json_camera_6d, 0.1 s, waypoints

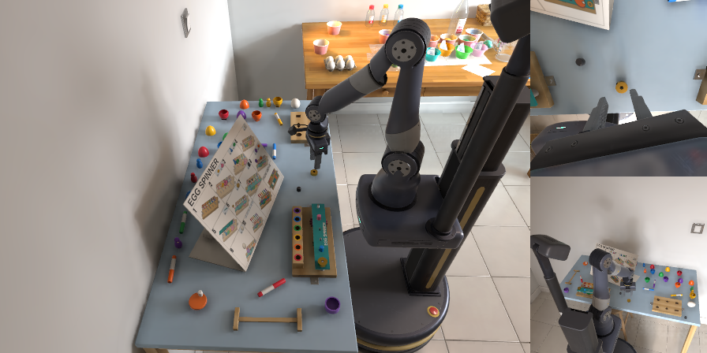R 183 -55 1310, 5 72 69, -19 -67 72, 42. Base. Camera 957, -5 -71 -70
{"arm": {"position": [0.183, -0.055, 1.310], "rotation": [-0.980, 0.167, -0.110, -0.195, -0.671, 0.716], "gripper": 0.042}, "base": [0.000, 0.000, 0.000]}

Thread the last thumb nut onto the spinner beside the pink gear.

{"arm": {"position": [0.183, -0.056, 1.319], "rotation": [-0.975, 0.185, -0.120, -0.215, -0.672, 0.709], "gripper": 0.042}, "base": [0.000, 0.000, 0.000]}
